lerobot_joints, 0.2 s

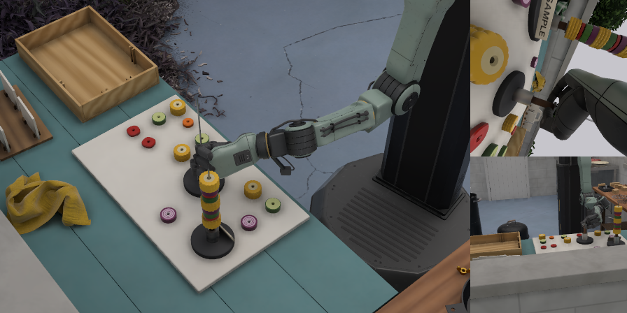R joints 11 6 99 -57 -49 -19, 622 -287 860, 2 -94 -33, 100 0 7, 3, tips 22 39 128, 24 68 130, 8 54 75, -14 51 68. Torso joints 576. Camera 1543 618 2275, -51 -43 -74, -64 77 -1
{"j1.pos": 10.5, "j2.pos": 6.2, "j3.pos": 99.4, "j4.pos": -56.8, "j5.pos": -48.7, "j6.pos": -18.9, "grip.pos": 3, "thumb_x.pos": 22.4, "thumb_y.pos": 38.8, "thumb_z.pos": 128.1, "index_x.pos": 24.4, "index_y.pos": 68.4, "index_z.pos": 130.3, "middle_x.pos": 7.9, "middle_y.pos": 53.6, "middle_z.pos": 75.3, "ring_x.pos": -13.8, "ring_y.pos": 51.4, "ring_z.pos": 67.7, "t1.pos": 576.0}

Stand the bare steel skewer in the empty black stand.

{"j1.pos": 10.6, "j2.pos": 5.8, "j3.pos": 97.0, "j4.pos": -58.9, "j5.pos": -47.1, "j6.pos": -15.8, "grip.pos": 0, "thumb_x.pos": 23.0, "thumb_y.pos": 43.8, "thumb_z.pos": 125.9, "index_x.pos": 25.5, "index_y.pos": 64.0, "index_z.pos": 127.9, "middle_x.pos": 7.9, "middle_y.pos": 53.4, "middle_z.pos": 75.7, "ring_x.pos": -13.7, "ring_y.pos": 51.4, "ring_z.pos": 67.6, "t1.pos": 576.0}
